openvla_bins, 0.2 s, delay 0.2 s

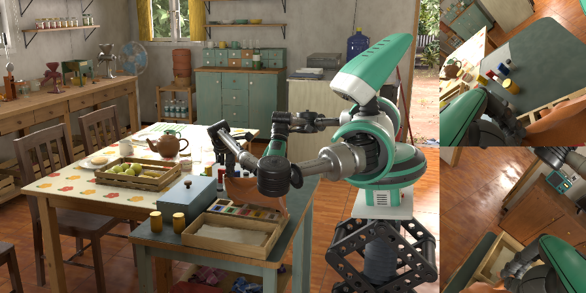R 209 115 1632, 2 95 30, -35 29 -89, 0, tips 14 44 124, 25 52 126, 5 57 124, -10 43 56, -22 42 51. L 36 101 1697, 3 96 29, -19 29 -94, 0, tips 14 -40 122, 24 -44 123, 5 -52 124, -10 -43 56, -22 -42 51. Base. Camera 1594, -2 -96 -29

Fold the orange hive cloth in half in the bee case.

118 123 110 128 128 128 0 128 128 128 128 128 128 128 128 128 128 128 128 128 128 128 118 123 111 128 123 126 0 128 128 128 128 128 128 128 128 128 128 128 128 128 128 128 128 128 128
